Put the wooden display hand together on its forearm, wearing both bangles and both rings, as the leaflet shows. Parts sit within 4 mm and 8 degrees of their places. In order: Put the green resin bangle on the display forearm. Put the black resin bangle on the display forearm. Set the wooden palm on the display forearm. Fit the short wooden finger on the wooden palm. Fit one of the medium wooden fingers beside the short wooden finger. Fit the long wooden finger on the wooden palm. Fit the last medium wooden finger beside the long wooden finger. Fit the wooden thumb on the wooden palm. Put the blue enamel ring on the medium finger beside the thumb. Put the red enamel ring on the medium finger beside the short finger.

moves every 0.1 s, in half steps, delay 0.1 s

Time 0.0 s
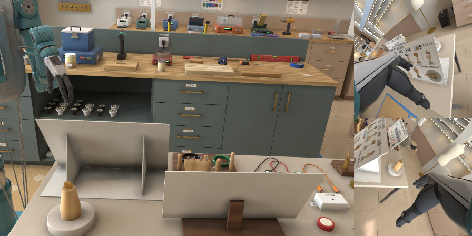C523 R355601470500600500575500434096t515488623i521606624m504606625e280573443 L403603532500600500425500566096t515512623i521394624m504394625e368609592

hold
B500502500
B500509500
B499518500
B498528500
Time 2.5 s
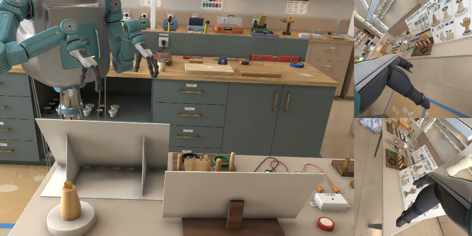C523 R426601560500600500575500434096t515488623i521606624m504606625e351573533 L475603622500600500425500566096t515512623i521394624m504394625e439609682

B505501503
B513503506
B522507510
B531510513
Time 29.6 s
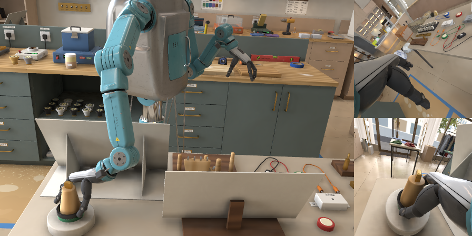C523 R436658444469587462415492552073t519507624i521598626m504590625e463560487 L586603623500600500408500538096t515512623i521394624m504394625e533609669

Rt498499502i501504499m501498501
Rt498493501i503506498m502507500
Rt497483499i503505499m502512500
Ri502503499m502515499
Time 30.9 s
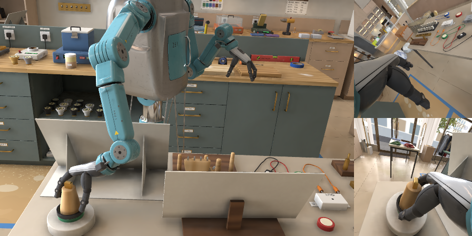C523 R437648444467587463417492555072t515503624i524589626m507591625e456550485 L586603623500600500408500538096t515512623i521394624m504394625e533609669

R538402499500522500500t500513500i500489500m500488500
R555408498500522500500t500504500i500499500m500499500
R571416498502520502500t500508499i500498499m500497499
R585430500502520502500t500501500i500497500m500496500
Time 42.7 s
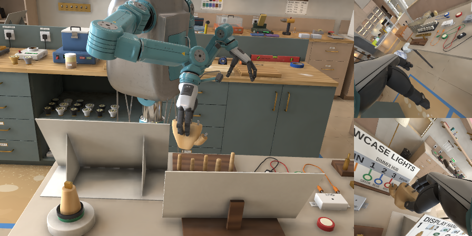C523 R515604474500600500467500406023t515528624i524566625m506566625e451540485 L586603623500600500408500538096t515512623i521394624m504394625e533609669

R403476450500512500500
R399482454498508502500e413458536
R396488457500506502500
R396494461500502500500
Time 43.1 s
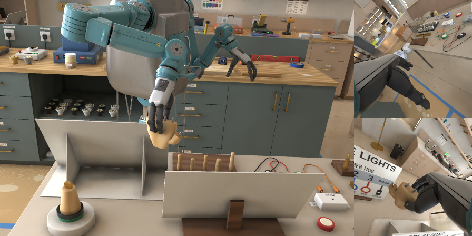C523 R494599463500600500459500409023t515528624i524566625m506566625e432530493 L586603623500600500408500538096t515512623i521394624m504394625e533609669

R394498463500498500500
R393502465500494500500
R393504465498492500500
R393510467498492500500
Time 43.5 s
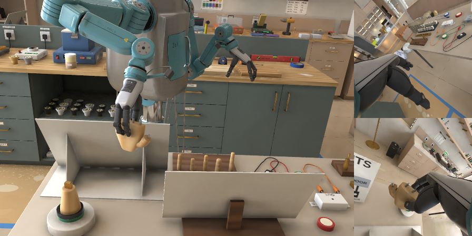C523 R472600456500600500461500408023t515528624i524566625m506566625e417521505 L586603623500600500408500538096t515512623i521394624m504394625e533609669

R393516469500490500500e455480555
R395522471500490500500
R397530472
R404542474500496500500
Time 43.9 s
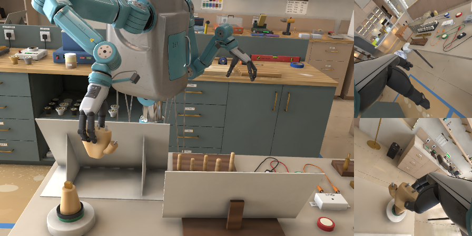C523 R450604449500600500468500405023t515528624i524566625m506566625e410517515 L586603623500600500408500538096t515512623i521394624m504394625e533609669

R418554478500496500500
R439556485498496502500
R467550492
R488534499
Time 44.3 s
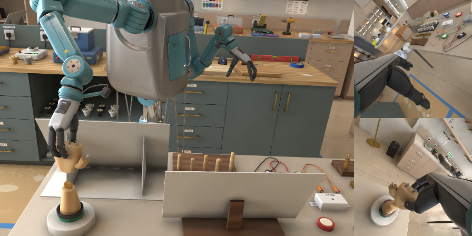C523 R434615445500600500470500404023t515528624i524566625m506566625e409521515 L586603623500600500408500538096t515512623i521394624m504394625e533609669

R498514500500500500500
hold
hold
hold
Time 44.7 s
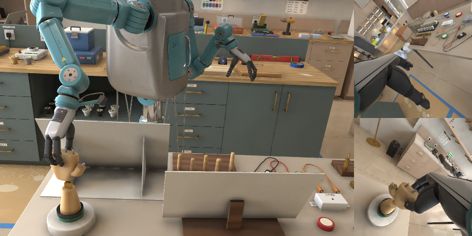C523 R434618445500600500471500404023t515528624i524566625m506566625e409522514 L586603623500600500408500538096t515512623i521394624m504394625e533609669

R500500500
R504502498
R506506497498498498500
R509506495
R506506497498498498500
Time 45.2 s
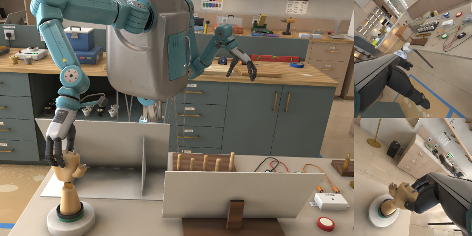C523 R435619444501600499471499404023t515528624i524566625m506566625e409523513 L586603623500600500408500538096t515512623i521394624m504394625e533609669

R504508498
R504512498
R504512498
R502510498
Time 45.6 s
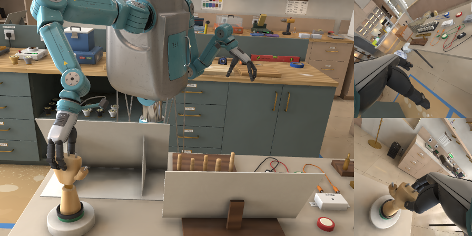C523 R436621444501600499472499404023t515528624i524566625m506566625e410525512 L586603623500600500408500538096t515512623i521394624m504394625e533609669

R500510500
R500512500
R500512500
R500510500
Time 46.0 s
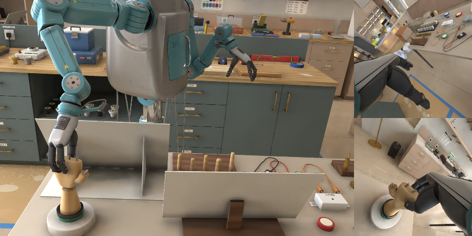C523 R436623444501600499472499404023t515528624i524566625m506566625e410526512 L586603623500600500408500538096t515512623i521394624m504394625e533609669

R500510500
R500512500
hold
R500504500
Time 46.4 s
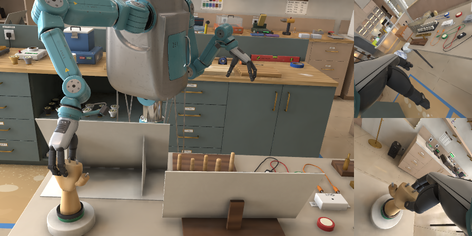C523 R436626444501600499472499404023t515528624i524565625m506566625e411528511 L586603623500600500408500538096t515512623i521394624m504394625e533609669

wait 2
R500500500t501513496i499494498m500494498
Rt500504499i500498499m500498499
R500498500t500499500i500501500m500501500
R500494500t500499500i500501500m500501500
R502476500500496500500t500499500i500502500m500502500
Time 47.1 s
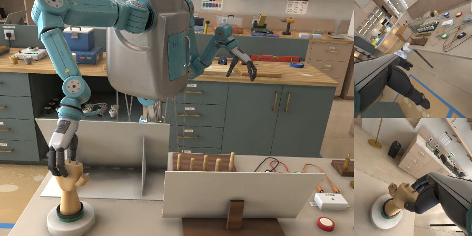C523 R436625444501600499472499404027t515525624i524567625m506567625e410527511 L586603623500600500408500538096t515512623i521394624m504394625e533609669

R504456500500490500500t500498500i500503500m500502500
R518432504500480500500t500494500i500506500m500506500
R533416510500472500500t500494500i500507500m500507500
R559416515500468500500t500495500
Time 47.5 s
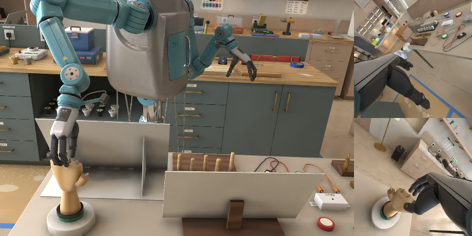C523 R439612445501600499485499401037t515521624i524573625m506573625e409518515 L586603623500600500408500538096t515512623i521394624m504394625e533609669

R580430518500466500500e507454513
R596448520500466500500e512476497
R604462522500466500500
R608476525502466500500
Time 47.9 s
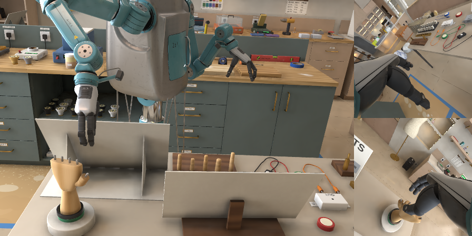C523 R458600449501600498509498400041t515519624i524575625m506575625e411511516 L586603623500600500408500538096t515512623i521394624m504394625e533609669

R610484527502468500500
R610490527500468500500
R609496529500468500500
R609504533500470500500
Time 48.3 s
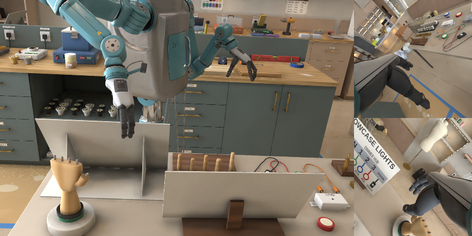C523 R481598455500600499532499405042t515519624i524575625m506575625e417513508 L586603623500600500408500538096t515512623i521394624m504394625e533609669

R608508537500472498500
R606512541500472498500
R603518545500470500500
R601524550500472500500
